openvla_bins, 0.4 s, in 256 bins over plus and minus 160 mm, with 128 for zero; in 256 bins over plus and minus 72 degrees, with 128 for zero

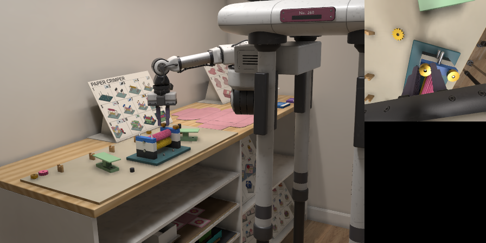R -75 4 1703, 4 97 23, 99 -1 -12, 22. Base. Camera 1381, -4 -97 -23

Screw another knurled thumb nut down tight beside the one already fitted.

128 128 128 132 199 145 84 128 128 128
